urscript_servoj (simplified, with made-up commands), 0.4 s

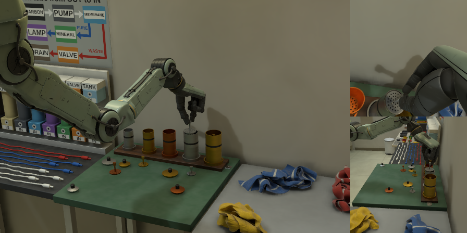R joints -5 43 69 -10 -73 14, 846 53 177, 4 -1 -100, 99 -17 4, 0, tips 19 41 148, 22 67 150, 8 54 76, -13 52 68. Torso joints 672. Base. Camera -595 -1107 895, 71 61 -36, 64 -77 -4
servoj([-0.0872, 0.7430, 1.1986, -0.1671, -1.2763, 0.2497])
rq_move(255)
set_thumb([0.019, 0.041, 0.148])
set_index([0.022, 0.067, 0.150])
set_middle([0.008, 0.054, 0.076])
set_ring([-0.013, 0.052, 0.068])
set_torso([0.672])
set_base([0.000, 0.000, 0.0000])

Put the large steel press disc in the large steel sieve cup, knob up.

servoj([-0.0835, 0.7447, 1.1927, -0.1648, -1.2688, 0.2473])
set_thumb([0.020, 0.052, 0.145])
set_index([0.024, 0.055, 0.146])
set_base([0.000, 0.000, -0.0001])
